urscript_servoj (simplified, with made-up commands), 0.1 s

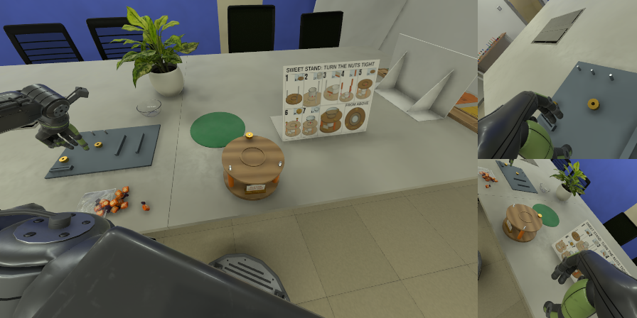R joints 130 67 -97 89 -54 89 151, 422 -318 346, -2 -2 -100, 51 86 -2, 36, tips 15 21 125, 23 72 125, 6 73 125, -10 40 66, -22 39 60. L joints 44 106 -59 91 64 -75 93, 273 713 94, -1 -2 -100, 11 -99 2, 43, tips 15 -18 124, 24 -75 125, 6 -75 125, -10 -41 66, -21 -39 60. Torso joints 295. Base. Head 20 50. Camera 92 27 509, 60 22 -77, 34 -94 0
right: servoj([2.2731, 1.1696, -1.7009, 1.5538, -0.9460, 1.5584, 2.6388])
right: rq_move(159)
right: set_thumb([0.015, 0.021, 0.125])
right: set_index([0.023, 0.072, 0.125])
right: set_middle([0.006, 0.073, 0.125])
right: set_ring([-0.010, 0.040, 0.066])
right: set_little([-0.022, 0.039, 0.060])
left: servoj([0.7596, 1.8509, -1.0360, 1.5939, 1.1232, -1.3077, 1.6275])
left: rq_move(142)
left: set_thumb([0.015, -0.018, 0.124])
left: set_index([0.024, -0.075, 0.125])
left: set_middle([0.006, -0.075, 0.125])
left: set_ring([-0.010, -0.041, 0.066])
left: set_little([-0.021, -0.039, 0.060])
set_torso([0.295])
set_base([0.000, 0.000, 0.0000])
set_head([0.3507, 0.8791])

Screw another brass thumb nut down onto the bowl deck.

right: set_ring([-0.010, 0.040, 0.065])
right: set_little([-0.021, 0.039, 0.060])
left: servoj([0.7376, 1.7865, -1.0562, 1.3495, 1.1397, -1.2776, 1.5918])
left: set_thumb([0.015, -0.017, 0.124])
left: set_ring([-0.010, -0.041, 0.065])
